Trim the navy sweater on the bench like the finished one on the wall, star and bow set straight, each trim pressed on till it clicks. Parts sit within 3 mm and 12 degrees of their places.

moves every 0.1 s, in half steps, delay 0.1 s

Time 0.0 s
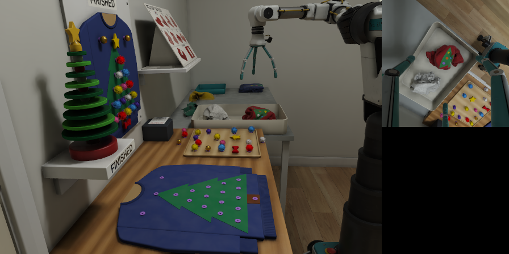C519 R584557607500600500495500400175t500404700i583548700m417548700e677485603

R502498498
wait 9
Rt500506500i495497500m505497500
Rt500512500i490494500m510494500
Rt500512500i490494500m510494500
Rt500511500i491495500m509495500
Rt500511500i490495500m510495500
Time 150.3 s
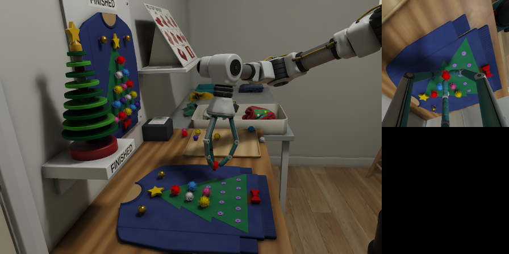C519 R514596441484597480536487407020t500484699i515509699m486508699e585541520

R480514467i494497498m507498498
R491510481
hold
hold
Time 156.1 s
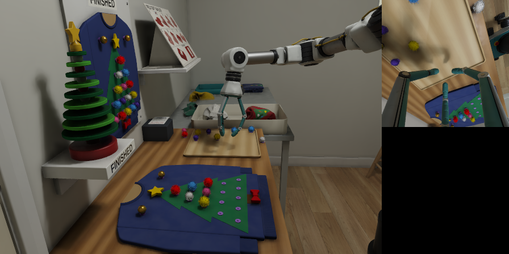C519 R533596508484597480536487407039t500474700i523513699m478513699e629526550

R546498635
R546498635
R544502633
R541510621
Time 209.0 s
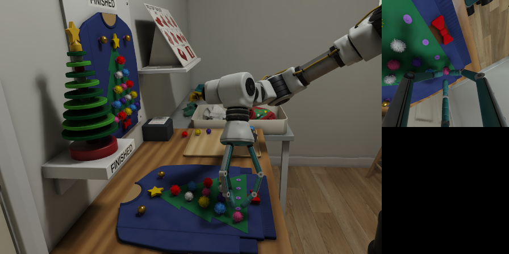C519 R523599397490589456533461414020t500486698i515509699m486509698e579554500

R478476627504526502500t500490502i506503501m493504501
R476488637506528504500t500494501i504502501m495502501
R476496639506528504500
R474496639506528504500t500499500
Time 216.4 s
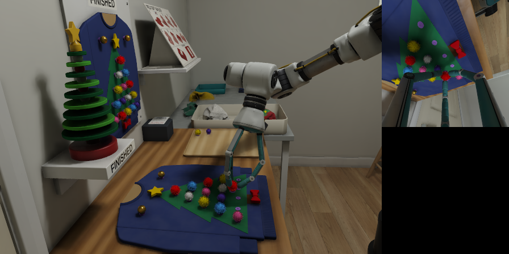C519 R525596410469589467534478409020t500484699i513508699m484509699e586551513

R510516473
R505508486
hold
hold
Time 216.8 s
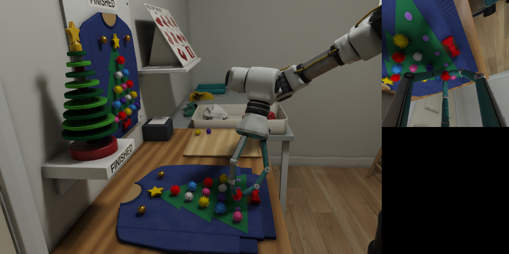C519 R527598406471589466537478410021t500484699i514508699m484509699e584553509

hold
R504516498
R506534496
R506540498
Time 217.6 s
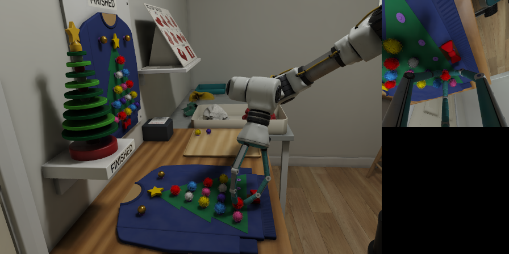C519 R527605405471589466537477410022t500484699i514508699m484509699e586556509

Rt500506498i493497498m508496497
Rt500507498i492497498m510495497
Ri491496498m511494497
hold
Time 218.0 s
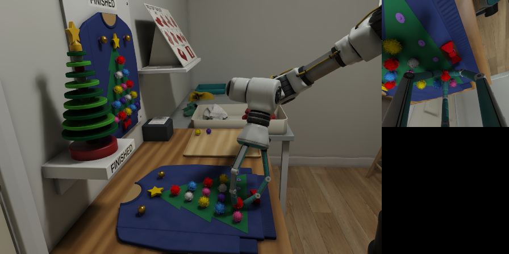C519 R527605406470589465537477410021t500484699i514509698m483509699e587556509

hold
R502512496t500511496i485491495m518491494
R502518496t500515494i481488492m523488491
R502526496t500515495i481488492
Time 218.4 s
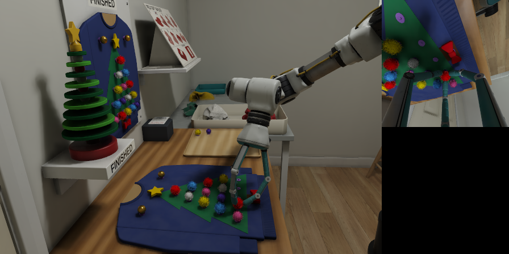C519 R527605406470589465537477410021t500485698i513509698m483509699e587556509

R500532496
R500532496t500515495i481487492m522488492
hold
hold
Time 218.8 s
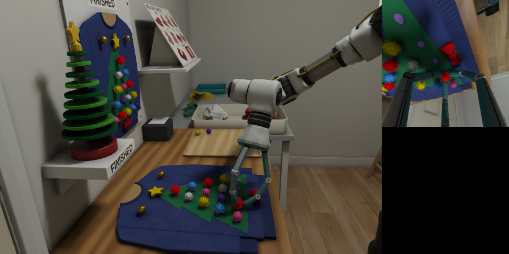C519 R527606406469588465537477410020t500486697i512510697m482509698e587556510

hold
R500516494
R500504494
R500496494
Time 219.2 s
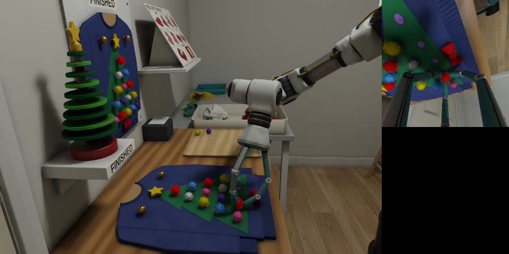C519 R527606406469588465537477410020t500486697i512510697m482509698e587557509

R500492494
R500492494
hold
Rt500516495i480489492m520489493
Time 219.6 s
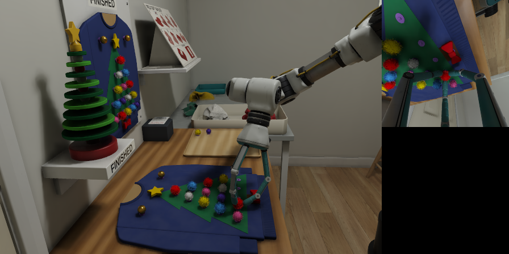C519 R527605406471589466537478410020t500485698i513508698m484508698e587556509

hold
hold
Rt500508498i490494497m510495497
Rt500500499i500499500m501500500
R500476500t500499500i501500500m499500500e495484510
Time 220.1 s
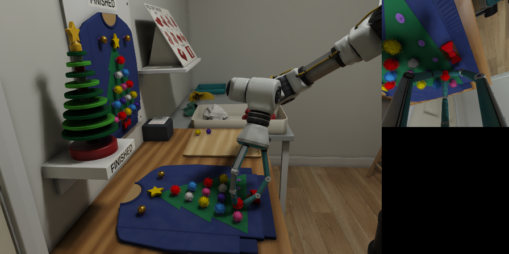C519 R527605406471589466537478410020t500484698i513508698m484508699e587556509

R499456510t500501500i499500500m500500499
R493442542502502498500t500501500i499500500m499501500
R489446578502504498500t500496500i504502500m496503500
R485462611502508496500t500491501i508504501m495504501
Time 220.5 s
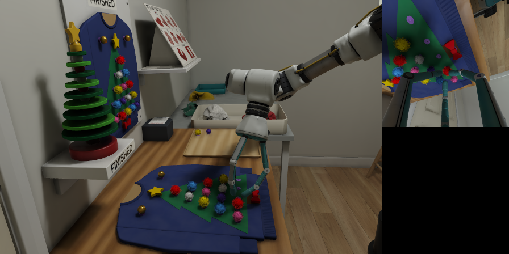C519 R526599409471589466536478410022t500484698i514509698m483509698e586553511

R482476629502508496500t500492501m496503501
R480488637504510496500t500495501i504502501m497502501
R478494639504510496500i502501500
R478498639504510494500
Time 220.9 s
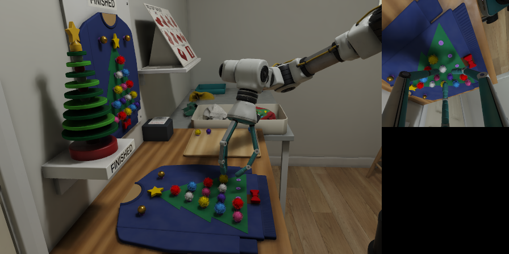C519 R523595430471590469532478408038t500475699i522512700m478513700e593547523

R480498637504510494500
R480498637504510494500
R480496637504508496500t500499500e555462553
R480496639504508496500
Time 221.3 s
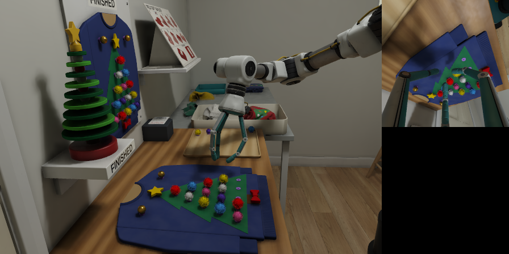C519 R520596453472592472526479406039t500474699i522513699m477513700e602542533

R480496639504510496500
R480496639504510496500
R480498639506510496500
R478498639506510496500
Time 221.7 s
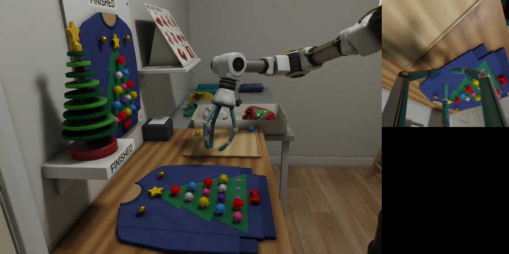C519 R516595477473593475520481404040t500473699i522513699m477513700e610536540

R480498639504510496500
R480496639504510496500
R480496637504510496500
R480496637504510496500
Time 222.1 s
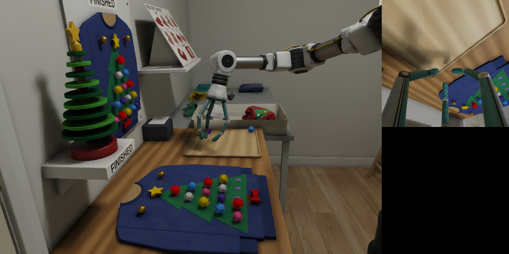C519 R512596500474594479515482403040t500473699i522513699m477513700e615533543

R480496637504510496500
R480496639506510496500
R478496639506508496500
R480500637506510494500
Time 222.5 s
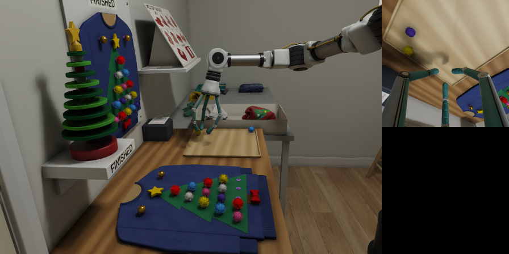C519 R509595524476595482509484402040t500473699i522513699m477513700e616530545

R480506631
R483518613504508496500
R487528591504508498500
R493536558
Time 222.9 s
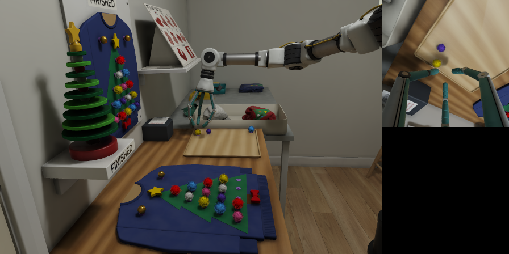C519 R505597545478596485504485401040t500473699i522513699m477513700e611529543

R498536530
R501526510
hold
hold
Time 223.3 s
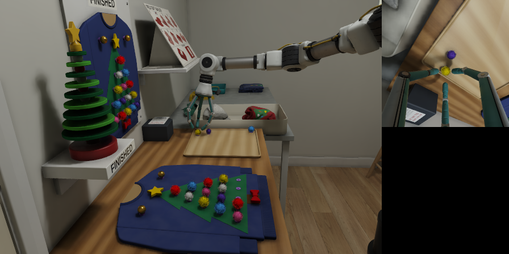C519 R504603551478596486502486401040t500473699i522513699m477513700e609530542

hold
hold
R502510496t500502500i498499500m502499500
R504522496t500503499i496498499m505498499
R504524494t500507498i491495497m510494497
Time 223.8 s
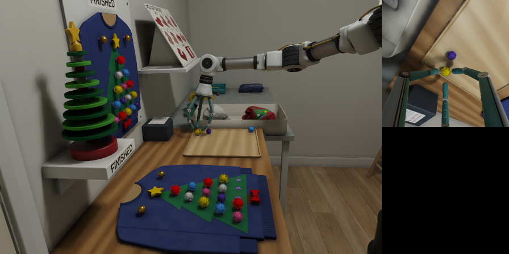C519 R504604551477597487502487401040t500473699i522513699m477513700e609530542

R504516496t500503500i497498500m503498500
Rt500507501i499499501m502499501
Rt500501502i499500502m501500502
Rt500503501i497499501m503498501
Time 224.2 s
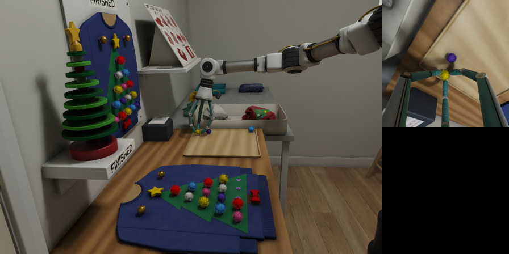C519 R505608551477597487502487401026t500480699i517510699m483509699e609532541

Rt500498500i496498500m499500500
Rt500504499i497498499m504497498
Rt500508497i493495497m510494496
Ri493496497m509495497
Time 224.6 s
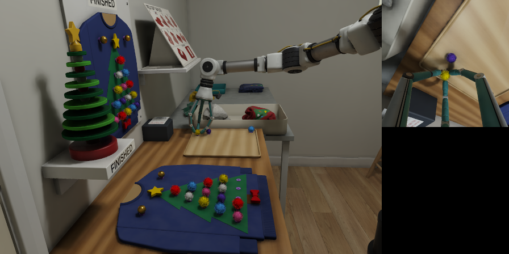C519 R505608551477596487502487401024t500481700i515509700m483509700e609532541

R502494496t500506498
R502474496
R503452488
R508434460500498500500i493496498
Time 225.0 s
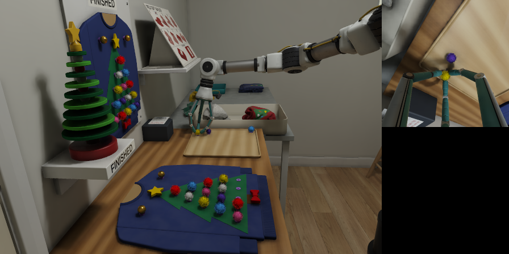C519 R505607551478597487502487401022t500483699i515509699m485509699e609531541

R514430427500494500500
R520446395500492500500
R523466375500490498500
R526484363500490498500
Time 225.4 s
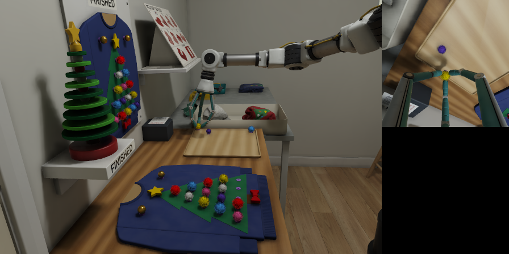C519 R506598544477596487504487401021t500483699i514508699m485509699e612528544

R526492359500490498500
R527496357498490500500
R527496357498490500500
R527498357498488500500
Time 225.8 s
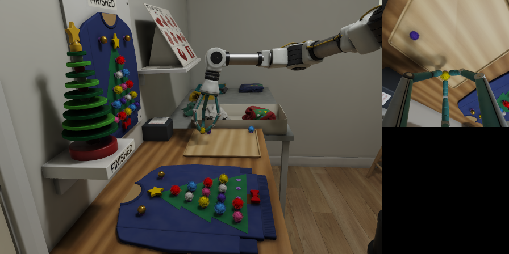C519 R510595520479597486510488401021t500483699i514508699m485509699e614530544

R527498357500488500500
R527498355500488500500
R527498357500490500500
R527496357498490500500
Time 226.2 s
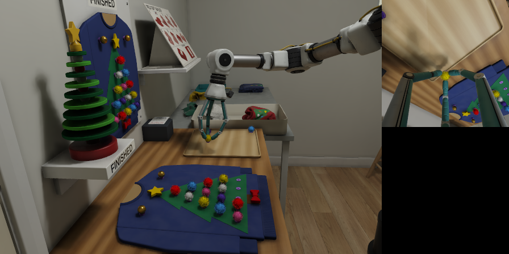C519 R514596496479597485516488402021t500483699i514508699m485509699e611532542

R526496359498490500500i493498498m508496498
R527496357498490498500e454518467
R527498357500490498500
R527498357500490500500
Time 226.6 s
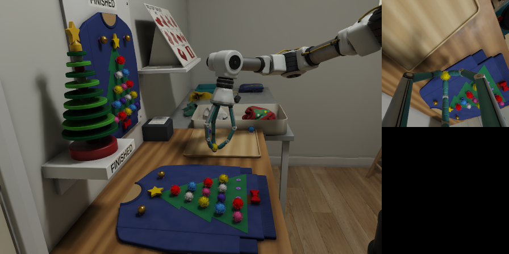C519 R518595473480597483521487403021t500484699i514509699m485509699e604536537

R527498357500488500500
R526498359498488500500
R526498359500490500500
R526498359500490500500
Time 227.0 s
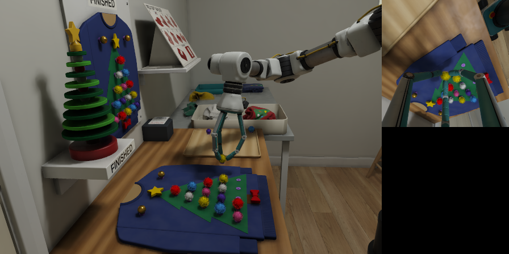C519 R523595450482597482527487405021t500484699i514509699m485509699e594540528

R526498361500490500500
R523500377500492500500
R520504395500492500500
R515510425
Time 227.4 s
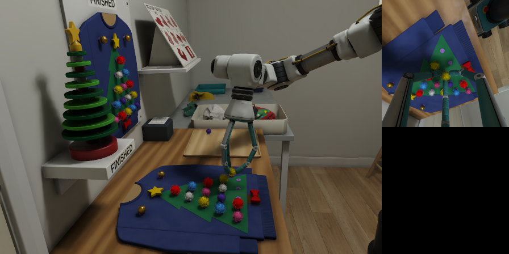C519 R527596428483597481532487406021t500484699i514509699m485509699e583544516

R511516449
R508514472
hold
Rt500504500i493497498m509495497
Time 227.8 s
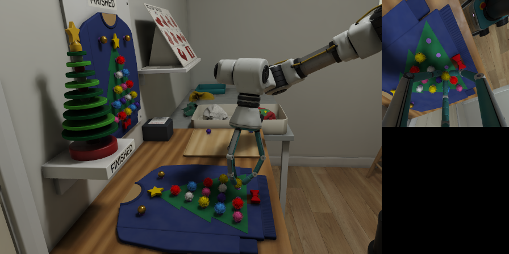C519 R529598418484597481534487407020t500484699i514509699m485509699e580546509

hold
hold
hold
R502516498
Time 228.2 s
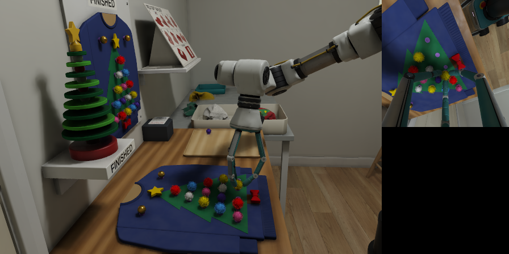C519 R529598417483597480535487407022t500483700i514509699m485509700e580547509

R504532498
R504538498
R502532498
R502522498
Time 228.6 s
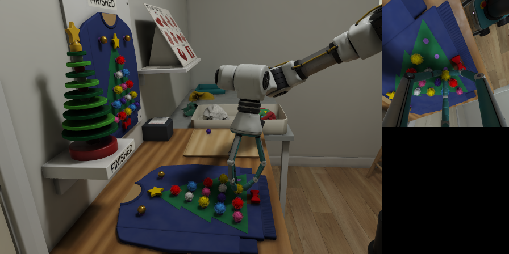C519 R529602417484597480535487407022t500483700i515509699m485509700e581548509

R502516498
hold
R502506498
Rt500506498i491495497m511494496
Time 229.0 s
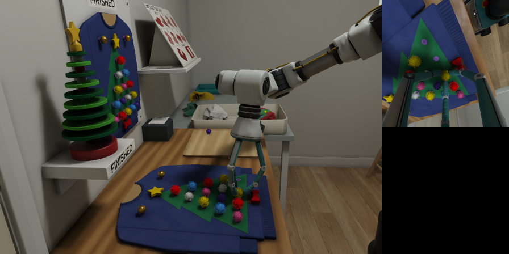C519 R529605417483597480535487407022t500483700i515509699m484509700e582550509

Rt500507497i490495496m512494495
Rt500508497i489494496m513493495
hold
R502508498t500512496i483491494m519489493
R502514498t500515495i479488492m523487491
R502520498t500516495i478488491m524487491
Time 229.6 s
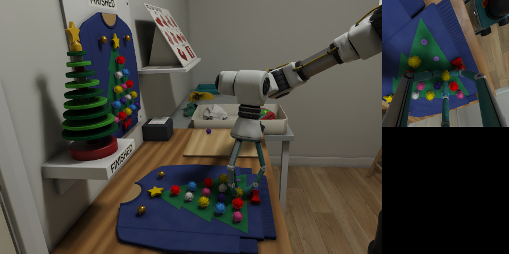C519 R529605417483597480535487407021t500484698i514509699m485510699e582550509

R502528498
R502530498t500515495i480488492
Rt500516494i480487492m522485491
hold
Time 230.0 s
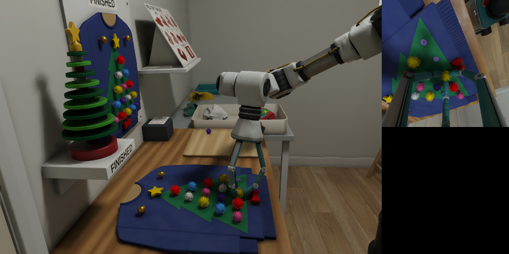C519 R529606417482596480535487407021t500484698i514509698m485511699e582550509

hold
hold
R500514498
R500502498
R500496496
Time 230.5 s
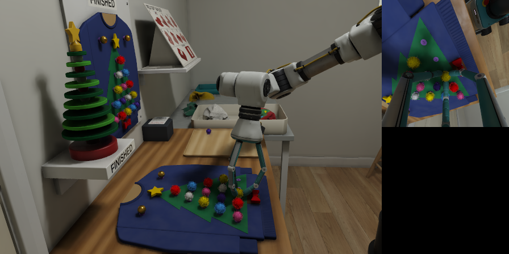C519 R529606417483596480535487407021t500484697i514509698m485511698e582550509

R502490496
hold
R502492498m522487492
Rt500511497i486492495m515492495
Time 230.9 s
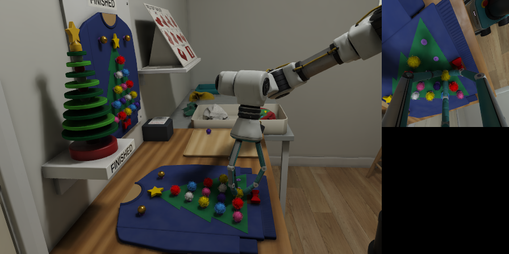C519 R529605417483597480535487407021t500484698i514509698m485509698e582550509

Rt500512497i484491494m516492495
Rt500514496i482490493m519490494
Rt500516495i480488492m521489492
R502496498t500508497i490494496m511494496
R502498498t500499500i500499500m500500499
R502486500500498500500i501500500m499500500
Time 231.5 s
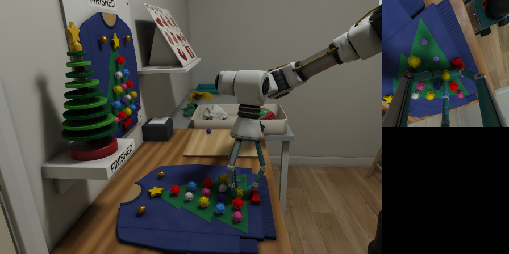C519 R529605417483597480534487407021t500484698i515509699m485510699e582550509

R504464504t500498500i501501500m498501500
R510448527500496500500t500499500m499500500
R520446563500494500500t500496500i503502500m497501500
R528456600500492500500t500493501i506503500m494503500e555462589
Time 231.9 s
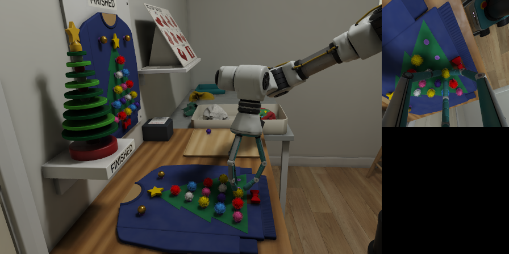C519 R529601419484597480535487407025t500482698i516510699m484510699e581548511

R537472624500490500500t500493501
R540486635500490500500
R542494639500490500500i502501500
R542498641502490500500
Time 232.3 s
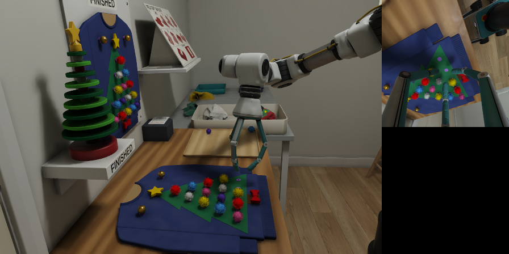C519 R534595437484596479540487409038t500474699i522513699m478513699e592542526

R540498641502488500500
R540498639502488500500
R540496639500488500500
R542498639500490498500
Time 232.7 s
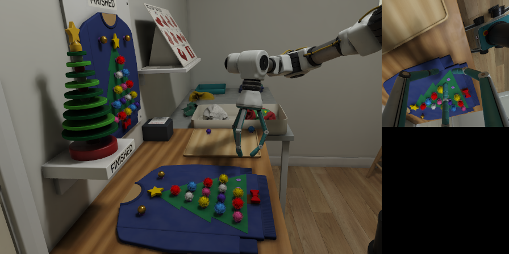C519 R540595457485597478545487412039t500474699i523513699m478513699e611535541

R542498641500490498500
R540498641500490500500
R540496641500490500500
R540496641502490500500
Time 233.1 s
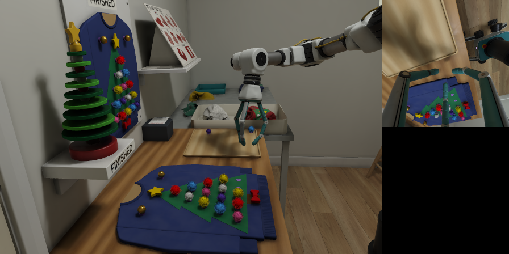C519 R547596484487597477551487415039t500474699i523513699m478513699e630526550

R540496641502488500500
R540496641502488500500
R540496641500488500500
R542496641500490500500
